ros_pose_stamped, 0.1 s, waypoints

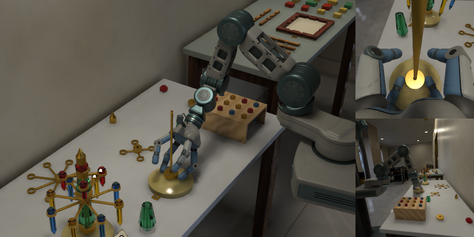R 548 178 75, 16 81 -57, 62 -53 -58, 80, tips 0 -50 157, 50 0 157, 0 48 157, -49 0 157. Base. Camera 25 1483 1142, 30 -79 -53, -93 -37 2
pose: {position: {x: 0.5485, y: 0.1778, z: 0.0751}, orientation: {x: -0.847, y: -0.261, z: -0.219, w: 0.408}}
gripper: {position: 0.0795}
thumb: {thumb_x: 0.0000, thumb_y: -0.0503, thumb_z: 0.1572}
index: {index_x: 0.0505, index_y: 0.0000, index_z: 0.1575}
middle: {middle_x: 0.0000, middle_y: 0.0482, middle_z: 0.1569}
ring: {ring_x: -0.0491, ring_y: 0.0000, ring_z: 0.1571}
base: {forward: 0.0000, left: 0.0000, turn_left: 0.000}

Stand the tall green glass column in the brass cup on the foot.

pose: {position: {x: 0.5428, y: 0.1648, z: 0.0851}, orientation: {x: -0.845, y: -0.260, z: -0.221, w: 0.411}}
gripper: {position: 0.0882}
thumb: {thumb_x: 0.0000, thumb_y: -0.0505, thumb_z: 0.1573}
index: {index_x: 0.0510, index_y: 0.0000, index_z: 0.1575}
middle: {middle_x: 0.0000, middle_y: 0.0567, middle_z: 0.1578}
ring: {ring_x: -0.0558, ring_y: 0.0000, ring_z: 0.1578}
